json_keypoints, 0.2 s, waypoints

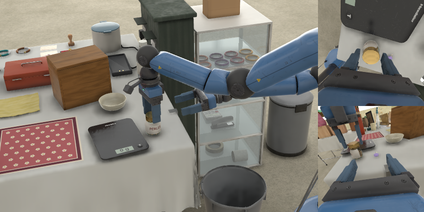R 639 168 51, 69 71 -14, 71 -70 0, 86. L 675 311 76, 0 0 -100, 85 -52 0, 62. Camera -120 1439 899, 49 -72 -50, -84 -53 -5
{"right": {"points": [555.5, 83.8, 67.3, 601.0, 205.7, 50.6, 676.6, 131.3, 50.8]}, "left": {"points": [675.3, 311.2, 195.5, 709.9, 289.6, 75.5, 640.0, 332.6, 75.6]}}

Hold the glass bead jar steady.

{"right": {"points": [555.8, 83.4, 67.7, 600.5, 205.5, 50.3, 676.5, 131.7, 50.3]}, "left": {"points": [674.7, 311.0, 195.5, 697.3, 297.5, 75.5, 652.8, 324.4, 75.4]}}
